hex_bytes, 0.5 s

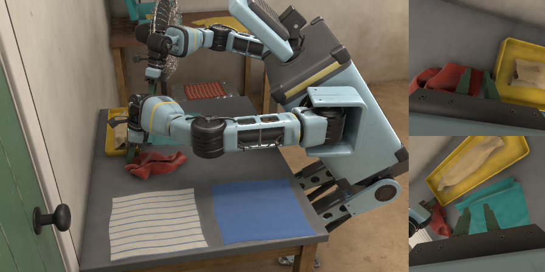R -215 664 1342, -21 95 -21, 13 24 96, 28. L -276 778 1119, -31 95 -6, -17 1 98, 26. Base. Camera 1554, -1 53 85, 100 2 0

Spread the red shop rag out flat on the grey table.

800800800800800800BDC8097FD8237F78047FED6F800800800
